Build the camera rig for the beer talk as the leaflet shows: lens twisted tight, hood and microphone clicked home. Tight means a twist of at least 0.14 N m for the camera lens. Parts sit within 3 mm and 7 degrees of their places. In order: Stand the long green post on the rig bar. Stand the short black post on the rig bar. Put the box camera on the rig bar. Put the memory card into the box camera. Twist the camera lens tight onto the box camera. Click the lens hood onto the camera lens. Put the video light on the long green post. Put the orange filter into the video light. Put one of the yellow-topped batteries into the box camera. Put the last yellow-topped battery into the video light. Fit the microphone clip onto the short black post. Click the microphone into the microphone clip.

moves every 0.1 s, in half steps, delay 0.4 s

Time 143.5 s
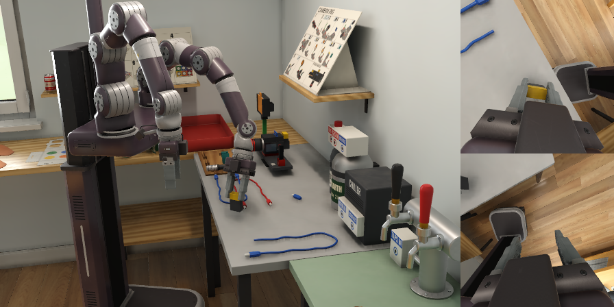C519 R455643600500600500493500400071e429528632 L500670658483590460410501543037e478562707

L527412599501456501500
L528416604501458501500
L531422609501458501500
L532428614501456501500
L532434617503456500500
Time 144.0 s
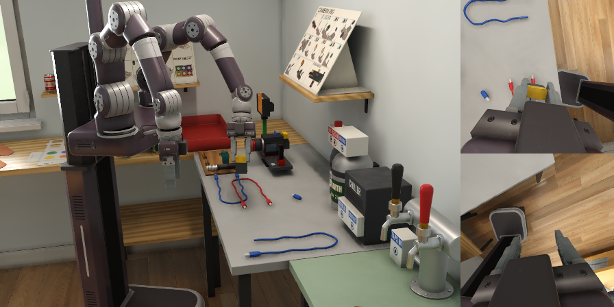C519 R455642601500600500493500400071e429528632 L508646683499590456400501504037e471539727

L532440619503456500500
L533448624500456500500
L536452626500456500500
L535456628501456501500
L533458629503454500500
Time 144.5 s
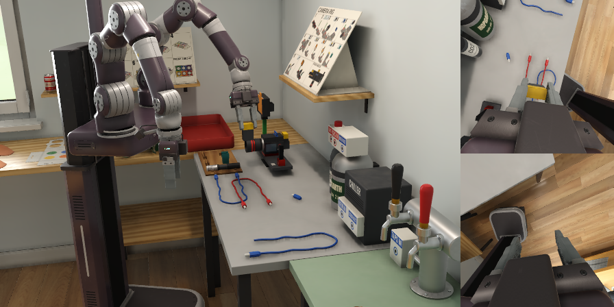C519 R455642601500600500493500400071e429528632 L515629710514590459405501469037e460525744

L535458631503454500500
L535458631503456500500
L535462631503456500500
L533464632501454499500
L535474634501454499500
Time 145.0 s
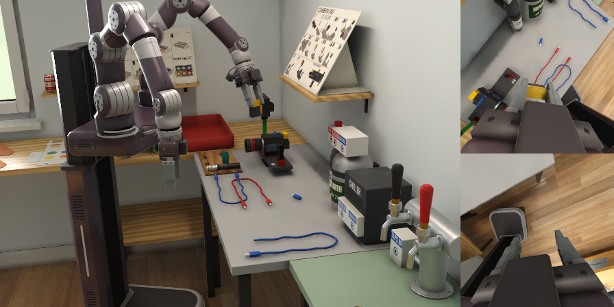C519 R455642601500600500493500400071e429528632 L524617743529590467425500433037e454521754

L534486636501456501500
L533500638501456501500
L533512638501454499500
L532524633501454499500
L532534631503454500500
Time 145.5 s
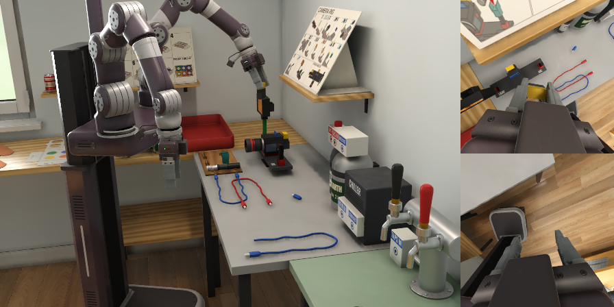C519 R455642601500600500493500400071e429528632 L533608778539590481458500409037e458522765

L529540628504456499500
L526542619503458497500
L518542585501470499500
L509538550501482499500
L502522520
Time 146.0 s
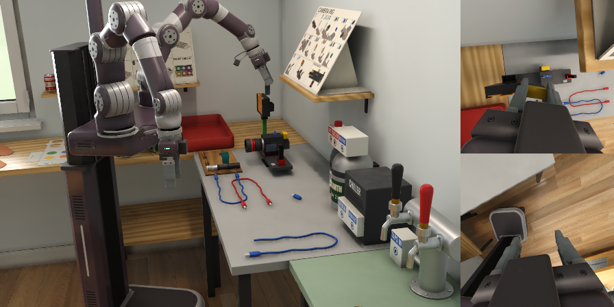C519 R455642601500600500493500400071e429528632 L542614813542591498497500400037e468533780

L499506504
hold
hold
hold
hold
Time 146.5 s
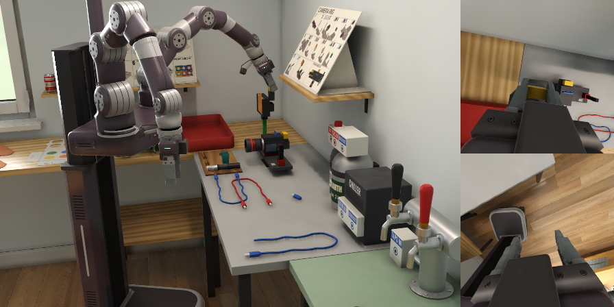C519 R455642601500600500493500400071e429528632 L545623829542590507516500401037e473541786

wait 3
L497496497
hold
L497496497
hold
hold
L490502496
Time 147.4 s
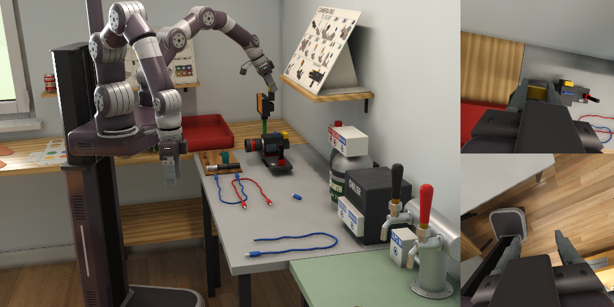C519 R455642601500600500493500400071e429528632 L545623829542590507516500401037e473540786

L487506493
L489506494
L492504497
L493504498
L496504499
L497506500
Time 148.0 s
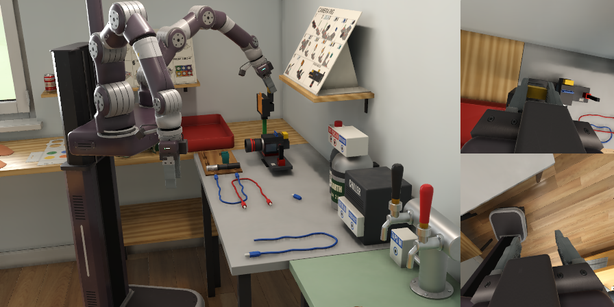C519 R455642601500600500493500400071e429528632 L544625828542590507516500401037e472540786

L497508500
L497516500
L499524499
L499528499
L499524499
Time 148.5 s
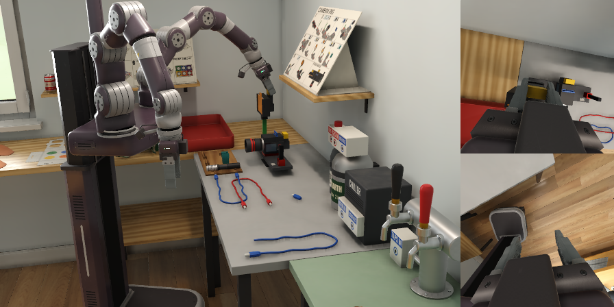C519 R455642601500600500493500400071e429528632 L543627828542590507516500401037e472541786

L497514500
hold
hold
hold
hold
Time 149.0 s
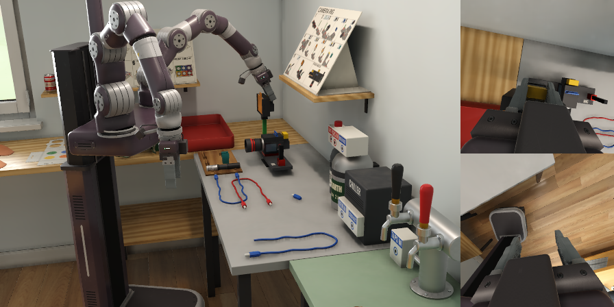C519 R455642601500600500493500400071e429528632 L544634828542590507516500401037e474544787

hold
L499498499500500500512
hold
hold
hold
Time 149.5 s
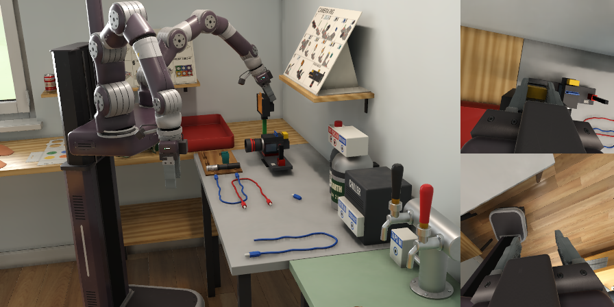C519 R455642601500600500493500400071e429528632 L543634828542590507516500401037e474544787

L493498498
L483498497
L479498498
L480498497
L486498497
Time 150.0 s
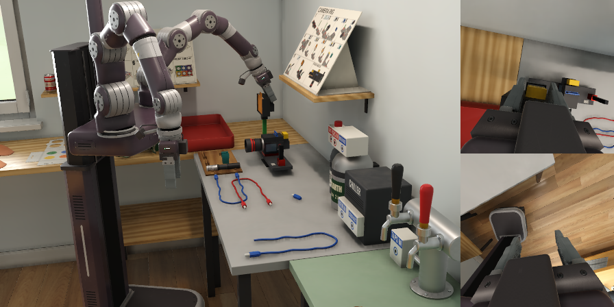C519 R455642601500600500493500400071e429528632 L543634828542590507516500401049e474544787

L493500498
L496500499
L501500499
L506500500
L510500502
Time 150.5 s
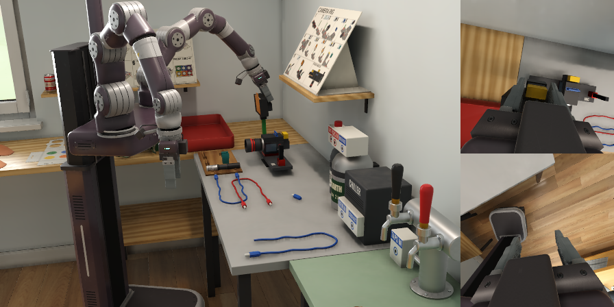C519 R456642601499600500493500400071e429528632 L540634827543590507516500401049e472542787

L510500502
L508498500
L508498500
L507498502
L504498501
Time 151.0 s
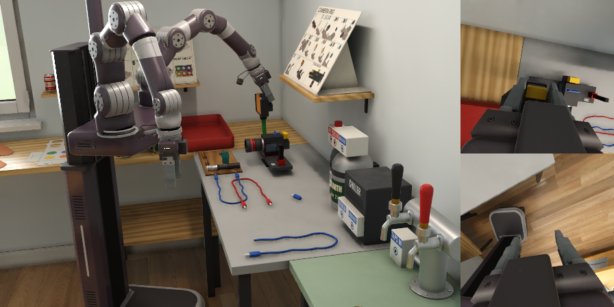C519 R455642601500600500493500400071e429528632 L542634828542590507516500401049e473543787

hold
hold
hold
L493476498
L487454496501500501500
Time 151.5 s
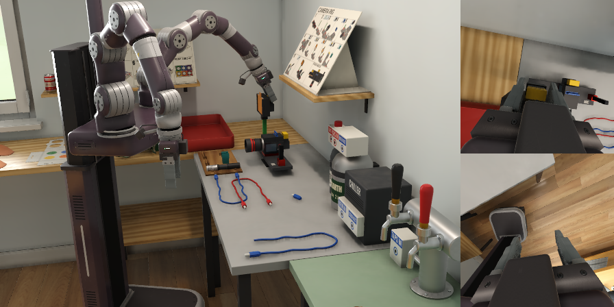C519 R455642601500600500493500400071e429528632 L544634828542590507516500401049e474544788

L471444487504500504500
L451450475507500507500
L427474456511500514500
L406502440514500520500
L401526435512502519500
L401542435510502516500
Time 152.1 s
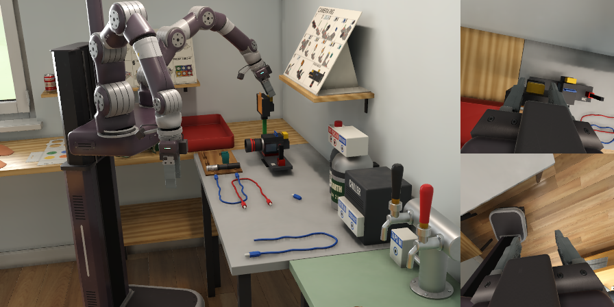C519 R455642601499600500493500400071e429528632 L538624825540591510516504401049e469536783

L408558439503502511500
L416572442497502508500
L426584449496502507500
L433590454496502507500
L440594458496502507500
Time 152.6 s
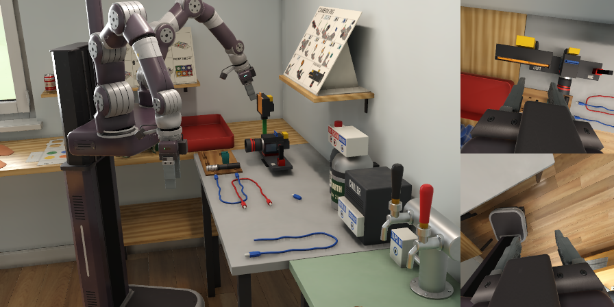C519 R455642601500600500493500400071e429528632 L514632809527594518514515402049e459527772

L445590461494500506500
L455576468492498500500
L465560475487496496500e526536536
Re504496496 L474552473483494494500e516538534
L476550478486494494500e511542531
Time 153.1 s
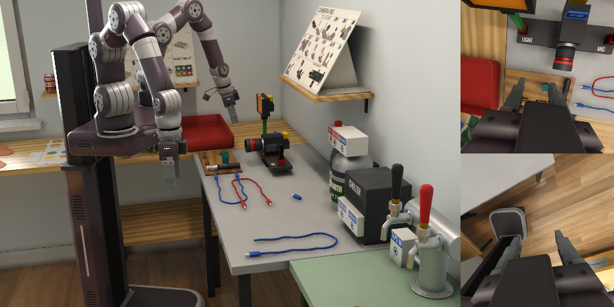C519 R455642601500600500493500400071e429528632 L498654798522596515512513401049e463536774

L485548487492496494500e518544530
L492542494
L496524499
hold
L499498501500500500500
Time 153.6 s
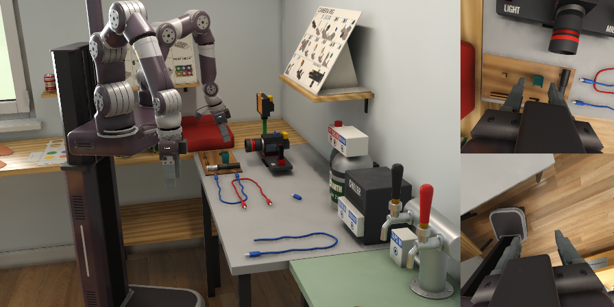C519 R455642601500600500493500400071e429528632 L490670791525597505516501401049e469547783

hold
hold
hold
hold
L499498499
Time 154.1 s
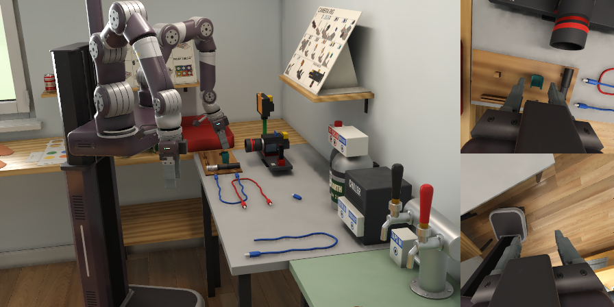C519 R455642601500600500493500400071e429528632 L490675791526596505516500401049e470550784

hold
L499514499
L500534500
L500546500
L499546499500500500495
L499532499
L499514499501500499495
L499504499
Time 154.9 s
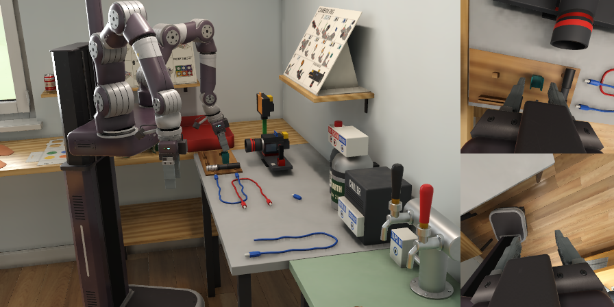C519 R455642601500600500493500400071e429528632 L490680791526596505516500401049e472557786

hold
hold
L499498501500500500495
hold
L500498500500500500495
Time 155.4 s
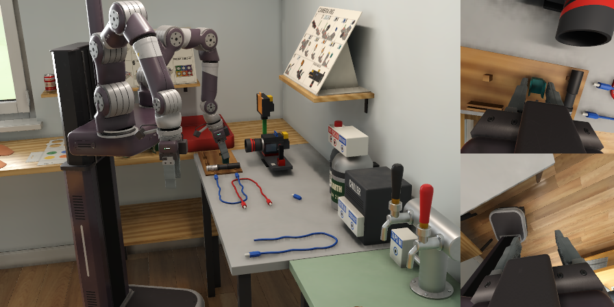C519 R455642601500600500493500400071e429528632 L490686791526596505516501401039e474561787

hold
L499498499500500500495
hold
L497500500500500500495
hold
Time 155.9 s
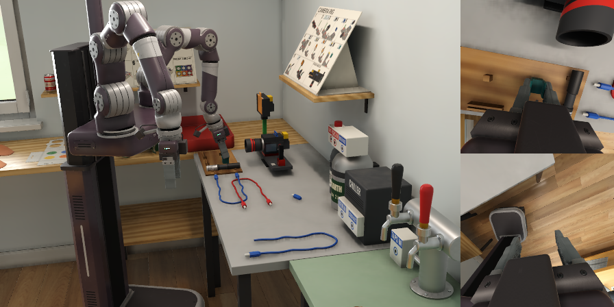C519 R455642601500600500493500400071e429528632 L490686791526596505516501401029e474561787

hold
L500500500
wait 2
L501476499
L506452492501502501500
L525444462508512506500
L549448433514520509500
L572450414508520506500
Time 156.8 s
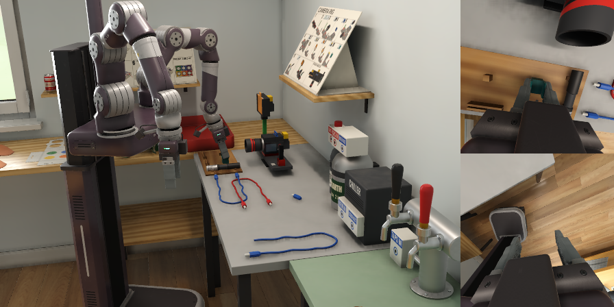C519 R455642601500600500493500400071e429528632 L490686791526596505517501401028e473559786

L588450410497514500500
L599450421492506497500
Re501500499 L606448434490498496500e507480449
L611446442490492496500e509488458
L614442445493488496500e516492465
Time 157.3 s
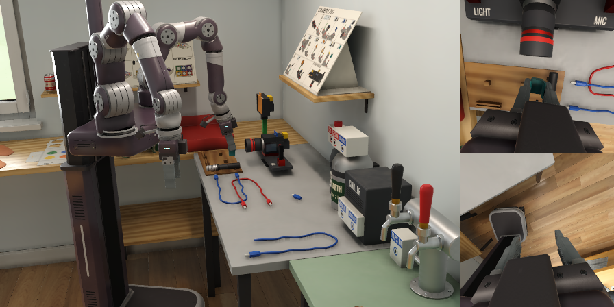C519 R455642601500600500493500400071e429528632 L502672776522597509504508400028e476547764

L615442452494486497500
L608448459497486497500
L581474472499490496500
L548500484500494497500
L520508495
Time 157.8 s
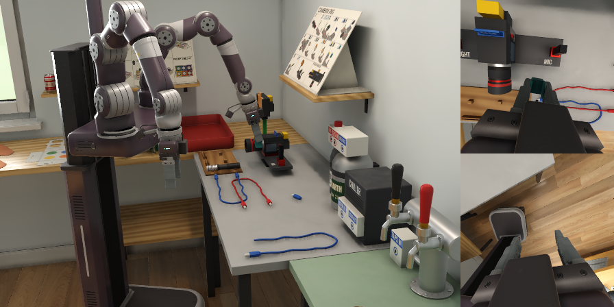C519 R455642601500600500493500400071e429528632 L534656759525597503511501401028e480544754

L506502500
hold
hold
hold
hold
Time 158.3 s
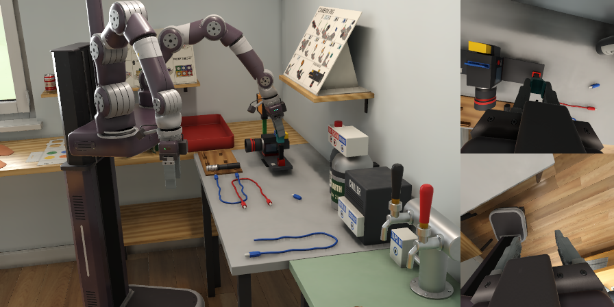C519 R455642601500600500493500400071e429528632 L547654755525597504516500401028e485547751

hold
hold
hold
L499500501
L500500503
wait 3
L497504500499500499500
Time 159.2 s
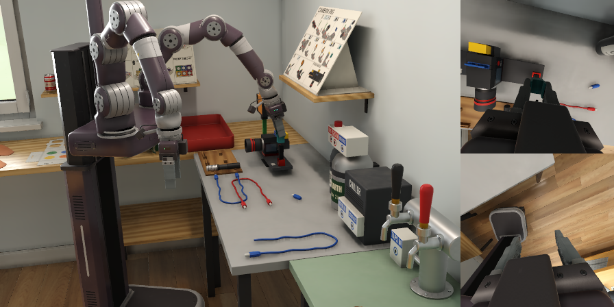C519 R455642601500600500493500400071e429528632 L547654755526597504516500401028e485548751

L497510500
L497510500499498499500
L497508500
L497506500
L499508499
L500512500
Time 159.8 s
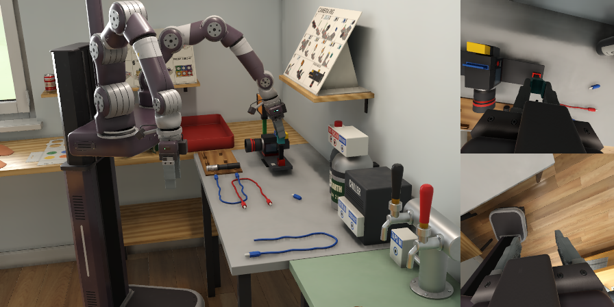C519 R455642601500600500493500400071e429528632 L547655755526596504516500401028e486548751

L499516501
L499518501
L497520500
L497512500
hold
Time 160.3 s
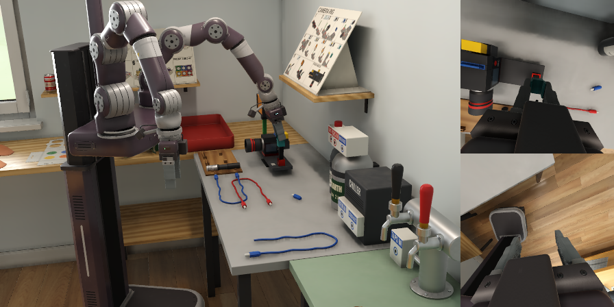C519 R455642601500600500493500400071e429528632 L547658755526596504517499401028e487551751

hold
hold
hold
L499500501500500500513
hold
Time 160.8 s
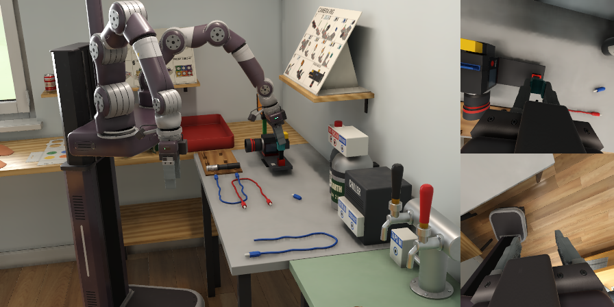C519 R455642601500600500493500400071e429528632 L547662755527596504517499401028e488553751

hold
hold
L496486501
L493466498
L484450498
L470440495
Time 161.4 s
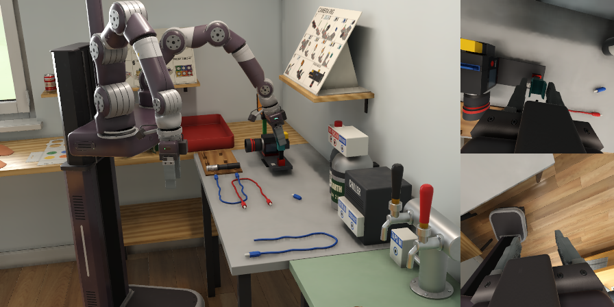C519 R455642601500600500493500400071e429528632 L547662755526596504517499401041e488553751

L451442495500500500506
L432450490
L428460489
L438472490
L459484495
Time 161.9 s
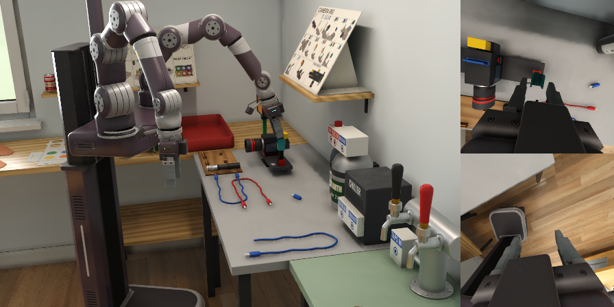C519 R455642601499600500493500400071e429528632 L541650754527596504517499401047e480542750

L482494498
hold
hold
hold
L497498503
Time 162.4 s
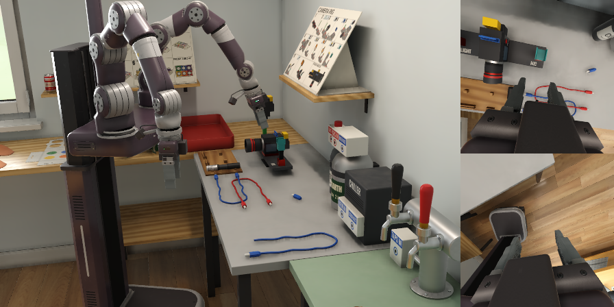C519 R455642601500600500493500400071e429528632 L528643752527596504517499401047e469534749

L490510507500500503500
L471538519498502507500
Re499500501 L444574537498502513500e538522525
L411600552498500516500
L382612556498500518500
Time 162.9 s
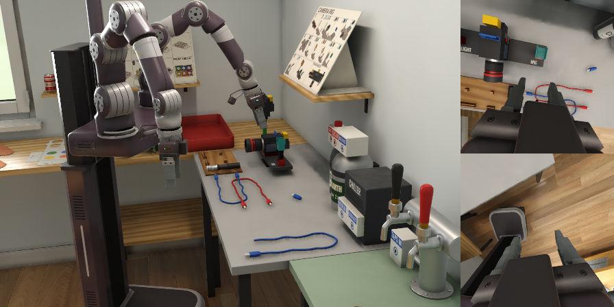C519 R455642601500600500493500400071e429528632 L528644752527596504517499401047e470534749

L359608550498500521500
L352590537498500521500
L362566525497500520500
L391542514497500514500
L432522507498498510500
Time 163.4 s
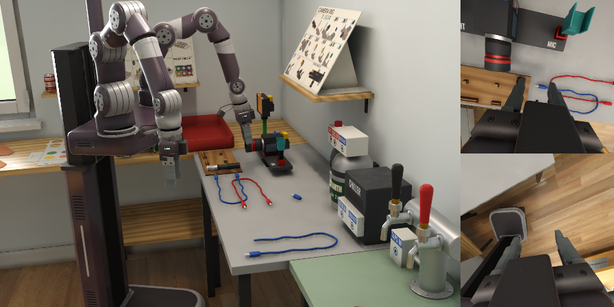C519 R455642601500600500493500400071e429528632 L507667763513599502516500401047e479545759

L469508502
L492500500501500501500
hold
hold
L499522499
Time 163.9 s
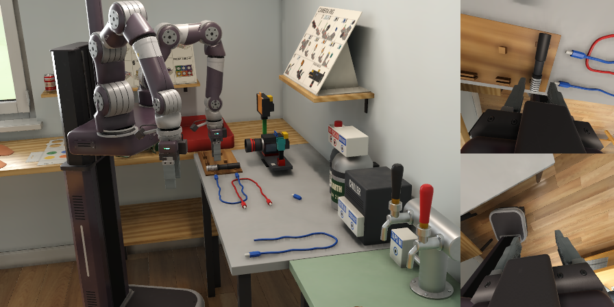C519 R455642601500600500493500400071e429528632 L479681768500600500517500401047e479554767

L499542499
L499548499
L500544500500500500487
L497528500
L499512501
